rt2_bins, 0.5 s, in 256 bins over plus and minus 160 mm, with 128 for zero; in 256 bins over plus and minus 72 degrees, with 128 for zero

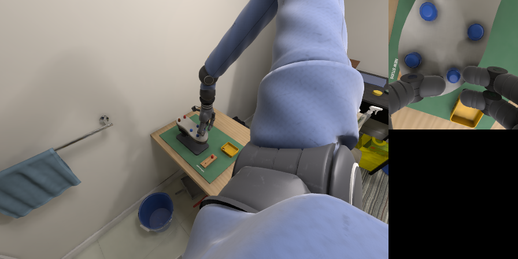R 502 -638 163, 0 0 -100, 20 -98 0, 18, tips 0 -20 158, 15 20 160, -15 19 160. Base. Head -50 44. Camera 108 -72 847, 46 -55 -70, -76 -65 0

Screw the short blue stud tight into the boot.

0 128 128 128 128 127 126 238 128 128 129 128 127 128 128 122 128 128 128 128 128 128
